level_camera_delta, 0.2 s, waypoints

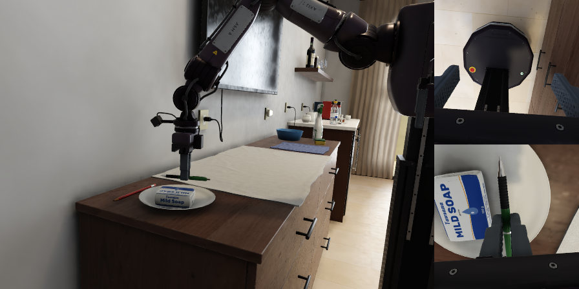R -77 216 800, 1 100 0, 16 0 99, 9. L 450 29 557, 0 100 0, -90 0 44, 110. Camera 1083, 1 16 99, 100 -5 0

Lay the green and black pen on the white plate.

R489504503500497501492 L500500500
